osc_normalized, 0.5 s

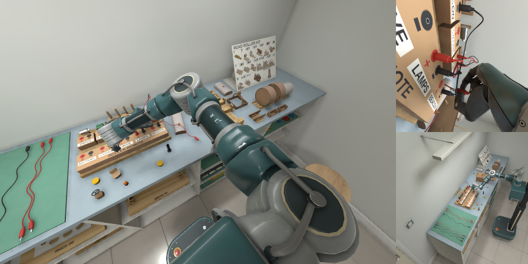R 628 -126 903, -4 -85 -53, 100 -5 0, 1, tips 19 34 107, 19 55 108, 7 45 63, -10 43 56, -22 42 51. Base. Head -36 52. Camera 116 -46 1397, 50 -36 -79, -58 -81 0

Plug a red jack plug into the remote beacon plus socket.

[0.000, 0.000, 0.000, 0.000, 0.000, 0.000, 1.00, 0.000, 0.000, 0.000, 0.000, 0.000, 0.000, 0.000, 0.000, 0.000, 0.000, 0.000, 0.000, 0.000, 0.000, 0.000, 0.000, 0.000, 0.000, 0.000, 0.000]
